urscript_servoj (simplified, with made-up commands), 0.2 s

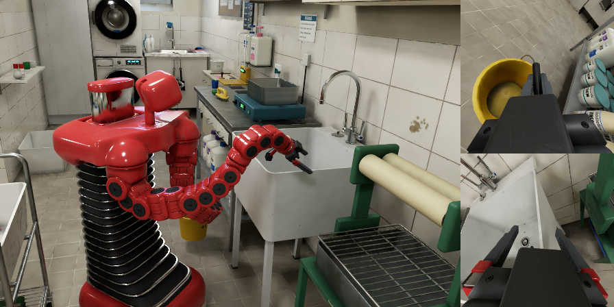R joints -6 35 -13 12 29 -33 31, 650 270 903, 37 72 -58, 50 -69 -53, 80. L joints 122 -1 -24 25 -70 -14 70, -135 619 353, -69 48 -55, 11 82 57, 15. Torso joints 249. Camera 1031 -1070 1448, -45 82 -36, 87 49 4
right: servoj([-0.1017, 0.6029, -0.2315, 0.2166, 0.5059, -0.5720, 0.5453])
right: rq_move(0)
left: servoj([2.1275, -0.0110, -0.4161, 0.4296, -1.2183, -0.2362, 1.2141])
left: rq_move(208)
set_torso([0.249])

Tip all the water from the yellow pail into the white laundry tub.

left: servoj([2.1244, -0.0111, -0.4179, 0.4309, -1.2190, -0.2365, 1.2116])
left: rq_move(255)
